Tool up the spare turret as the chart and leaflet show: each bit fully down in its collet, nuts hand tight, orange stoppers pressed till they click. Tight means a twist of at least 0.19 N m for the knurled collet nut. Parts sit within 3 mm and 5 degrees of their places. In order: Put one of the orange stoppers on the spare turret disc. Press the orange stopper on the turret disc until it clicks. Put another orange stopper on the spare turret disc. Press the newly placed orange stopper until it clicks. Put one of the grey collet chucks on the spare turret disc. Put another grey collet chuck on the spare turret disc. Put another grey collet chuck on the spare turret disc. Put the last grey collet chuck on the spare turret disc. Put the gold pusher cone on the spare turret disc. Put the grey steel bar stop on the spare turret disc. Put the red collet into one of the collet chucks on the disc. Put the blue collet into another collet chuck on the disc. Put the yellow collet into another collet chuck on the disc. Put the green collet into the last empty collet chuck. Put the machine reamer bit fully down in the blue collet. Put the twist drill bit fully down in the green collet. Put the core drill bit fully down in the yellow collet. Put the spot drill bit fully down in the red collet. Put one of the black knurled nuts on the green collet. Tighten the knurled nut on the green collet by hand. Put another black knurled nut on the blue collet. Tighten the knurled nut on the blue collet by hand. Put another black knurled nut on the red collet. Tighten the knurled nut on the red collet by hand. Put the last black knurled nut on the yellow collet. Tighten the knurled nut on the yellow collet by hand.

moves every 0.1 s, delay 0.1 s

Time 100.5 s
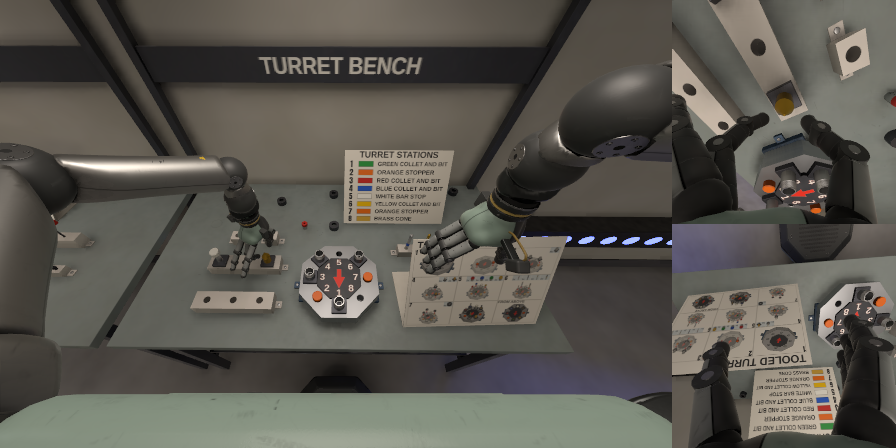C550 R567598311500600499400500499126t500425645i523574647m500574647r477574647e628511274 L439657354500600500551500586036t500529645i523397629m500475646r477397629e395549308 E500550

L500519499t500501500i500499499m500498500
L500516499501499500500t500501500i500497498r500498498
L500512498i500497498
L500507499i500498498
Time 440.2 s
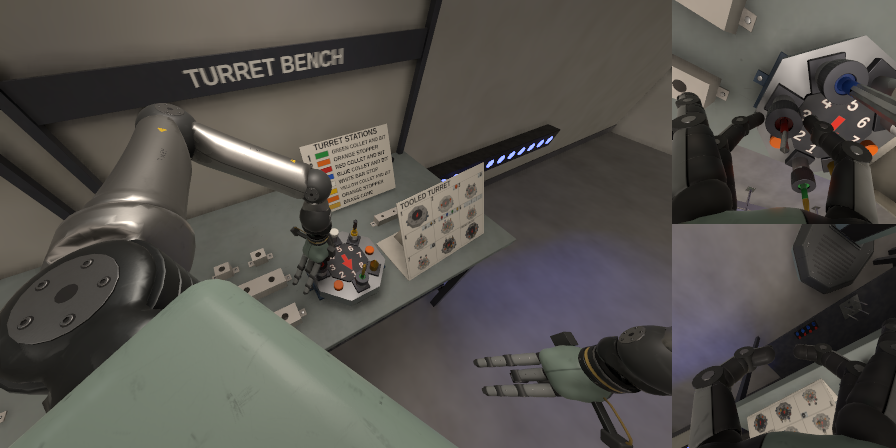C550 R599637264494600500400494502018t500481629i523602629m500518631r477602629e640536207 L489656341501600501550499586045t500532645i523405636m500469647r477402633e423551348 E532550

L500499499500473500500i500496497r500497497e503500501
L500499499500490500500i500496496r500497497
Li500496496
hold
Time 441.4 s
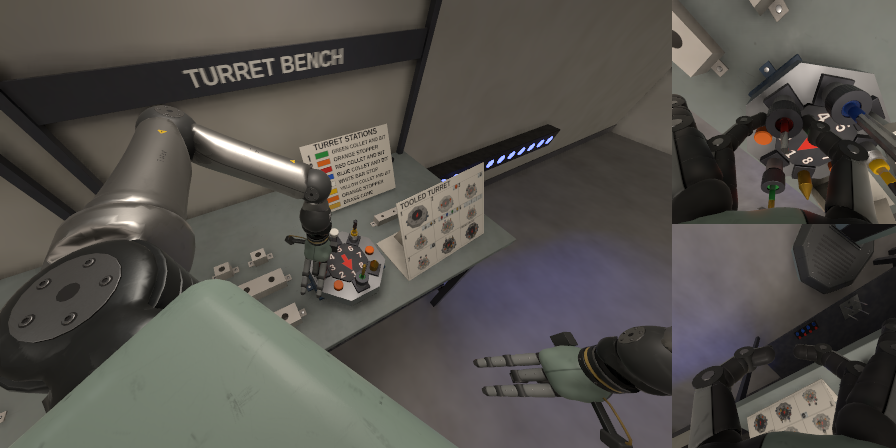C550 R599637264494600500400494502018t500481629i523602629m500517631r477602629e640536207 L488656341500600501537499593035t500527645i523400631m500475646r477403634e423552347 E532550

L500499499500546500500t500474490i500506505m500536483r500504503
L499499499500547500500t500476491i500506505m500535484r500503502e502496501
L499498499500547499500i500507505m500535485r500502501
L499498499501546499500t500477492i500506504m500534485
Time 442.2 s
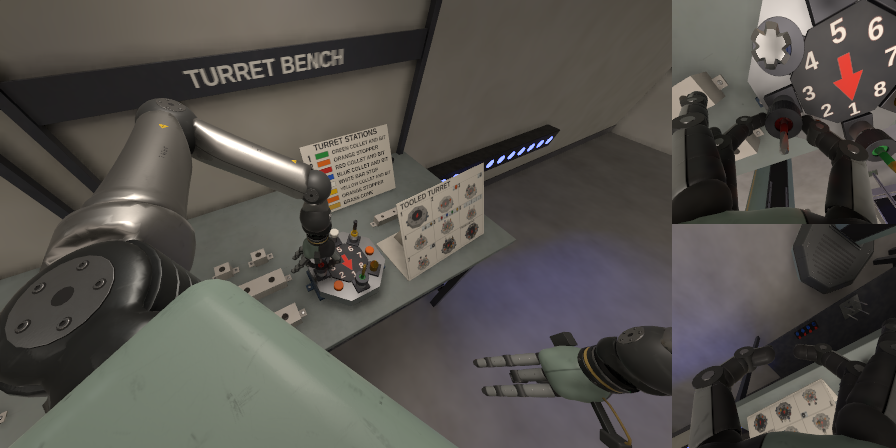C550 R599637264494600500400494502018t500481629i523602629m500518631r477602629e640537207 L489657341501600500598499479034t500527644i523413641m500475646r477416643e424549348 E532550

L500498499500543500500i500505503e503495501
L500498499500527500500
L500498499500511499500
hold
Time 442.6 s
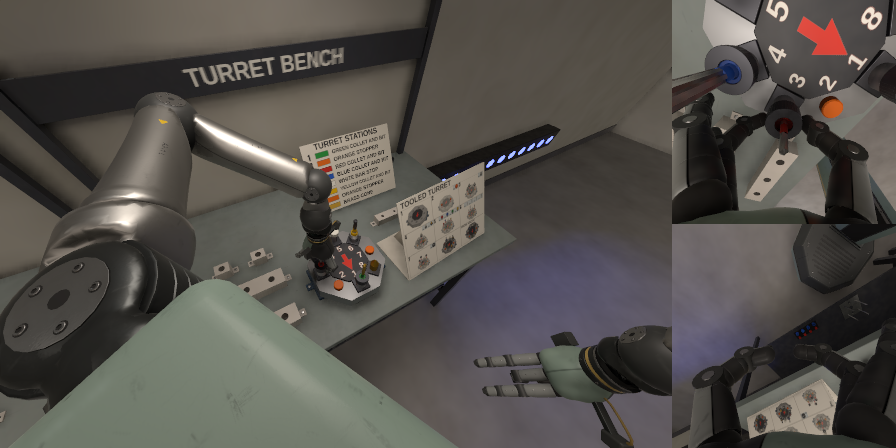C550 R599636264494600500400494502018t500481629i523602629m500517631r477602629e640536207 L489655341500600500576500435034t500527644i523418644m500475646r477416643e425547348 E532550

hold
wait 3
L500497499
hold
hold
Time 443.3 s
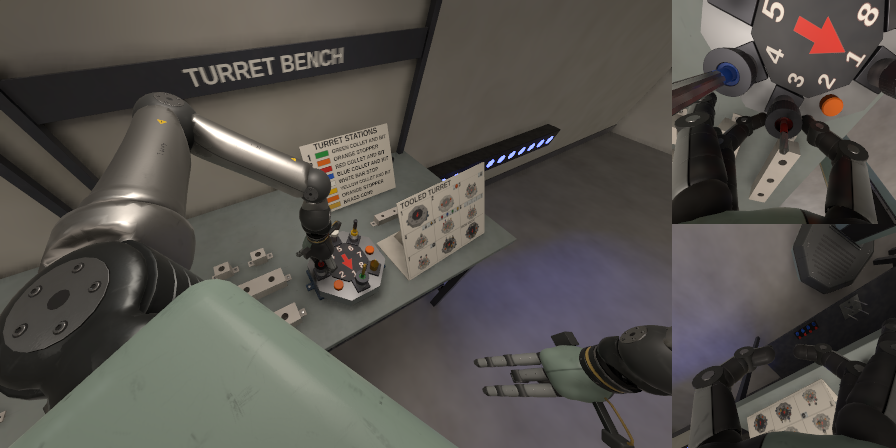C550 R599636264494600500400494502018t500481629i523602629m500517631r477602629e640536207 L489655341501600500575499434034t500527644i523419644m500475646r477416643e425547348 E532550

L500498499500499500500t500484495m500525491r500496498
Lt500494499m500509498r500499499
L500497499500497500500t500501500m500500501r500501500
L500498499500491500500m500499500
L500499499500476500500t500500499r500500501
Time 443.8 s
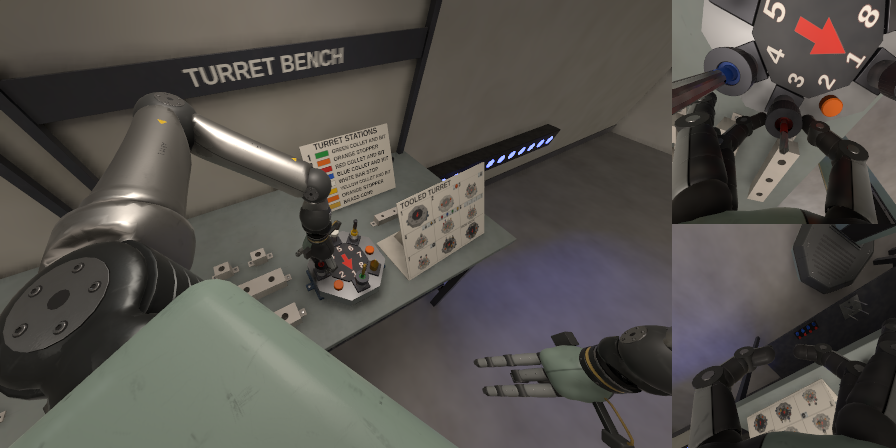C550 R599636264494600500400494502018t500481629i523602629m500517631r477602629e640536207 L489655341501600500578500437038t500528645i523419644m500473647r477416643e425547348 E532550

L499499499500461500500t500501500m500500499r500498499
Re500500501 L499499498500454500500t500503500i500496498m500498499r500496498e499502500
L499499498500454500500t500504500m500498499
L500499499500453500500t500503500m500498500
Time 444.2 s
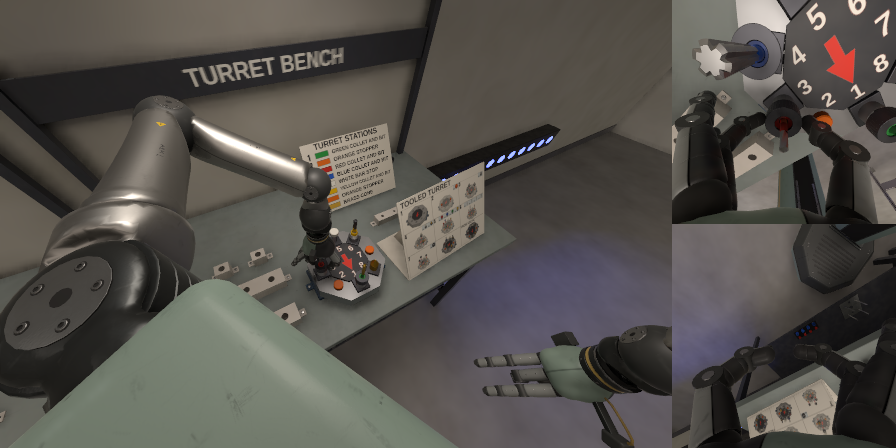C550 R599636264494600500400494502018t500481629i523602629m500517631r477602629e640536207 L489655341501600500599499490041t500530645i523417643m500471646r477413641e424548348 E532550

L500500499500454500500i500491494r500492495
L499500499500453500500i500487491r500491494e501503501
L499499500501453500500i500487490r500494495
L499500500501453500500i500490492r500495496
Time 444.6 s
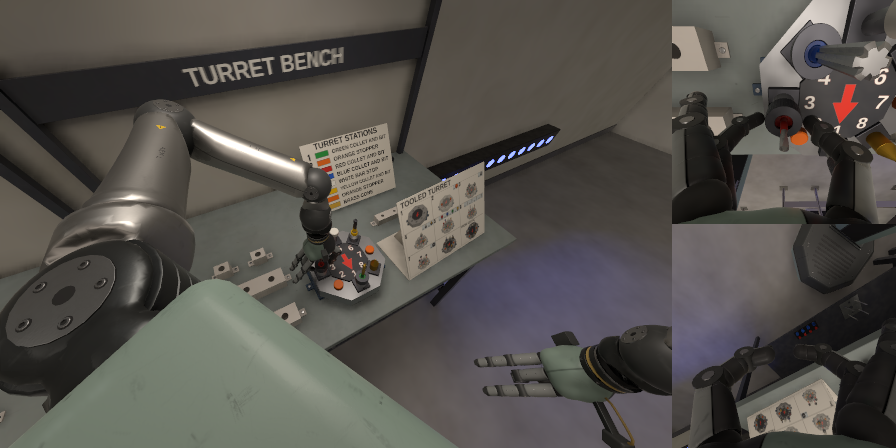C550 R599636264494600500400494502018t500481629i523602629m500517631r477602629e640536207 L489655341501600501583499556045t500532645i523407637m500469646r477406637e423550348 E532550

L499500498500453500500i500493495r500492494
L500499499500453500500r500493494e502502501
L500499499500456500500
L500499499500473500500r500497498
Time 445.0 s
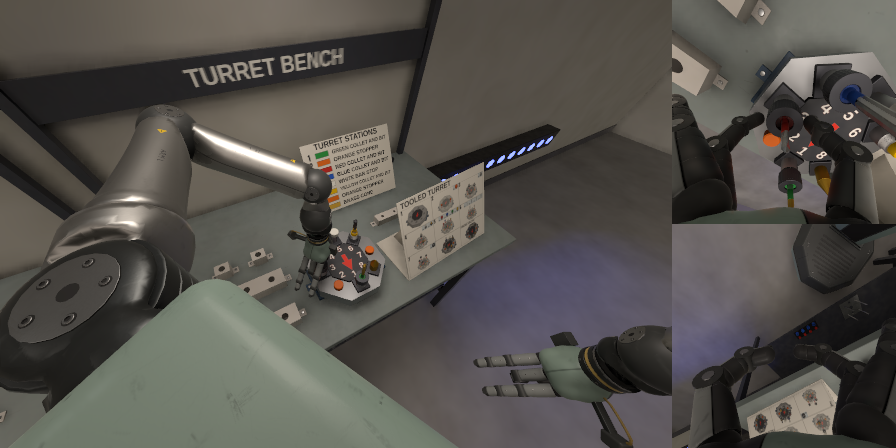C550 R599636264494600500400494502018t500481629i523602629m500517631r477602629e640536207 L489655341500600501526499596045t500532645i523398630m500469646r477400631e423552348 E532550

Li500498498r500496496
Lr500498498
Lr500499499
hold
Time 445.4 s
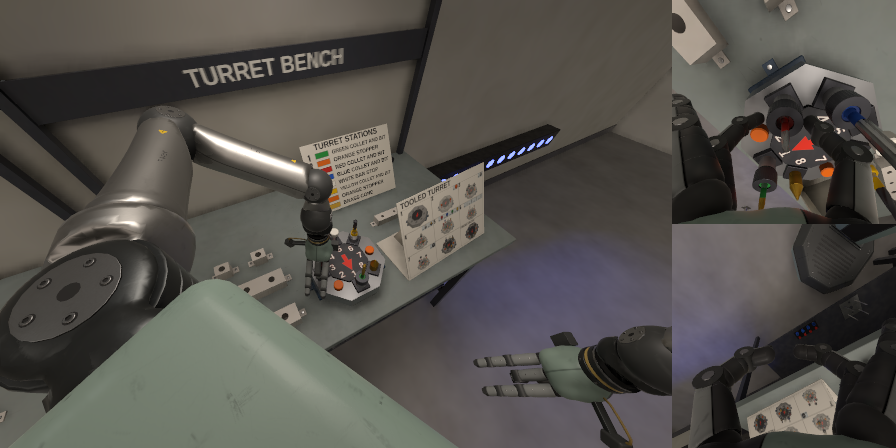C550 R599637264494600500400494502018t500481629i523602629m500517631r477602629e640536207 L489655341500600501511499599045t500532645i523399631m500469646r477397629e423552348 E532550

hold
L499500499
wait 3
Lt500497500i500498498m500503500
L499500500500501500500t500496500m500504500
L499500500500504500500t500496500m500504500
L499499499500509500500t500496500i500498498m500504500
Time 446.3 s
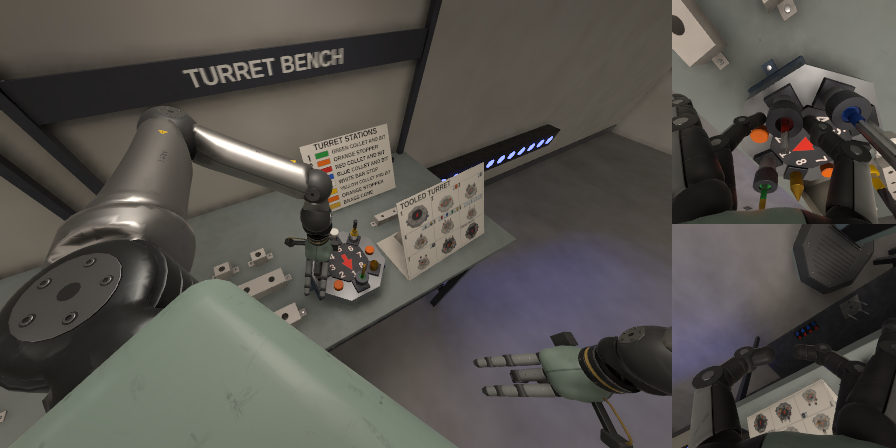C550 R599636264494600500400494502018t500481629i523602629m500518631r477602629e640536207 L489656341500600501513499599040t500530645i523399631m500472646r477397629e423552348 E532550

L500499499500523500500t500500501m500501500
L500499499500538500500t500488497i500500499m500519494r500503503e502495502
L499500499500545499500t500475491i500502502m500537484r500506505
L499500499500547499500t500467485i500505504m500546474r500506505
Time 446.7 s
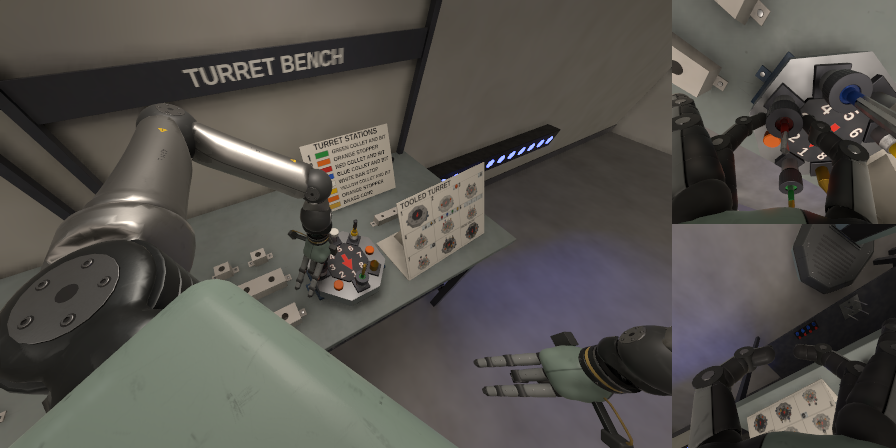C550 R599636264494600500400494502018t500481629i523602629m500517631r477602629e640536207 L489655341500600501552499586036t500528645i523401633m500474646r477398630e423551348 E532550

L499499499500547500500t500470487i500506504m500542478r500506505
L500499500500547500500t500471488i500506504m500541479r500506505e506494502
L500499500500547500500t500473489i500507504m500539481r500507505
L500499499501547500500t500474490i500507504m500538482r500506504
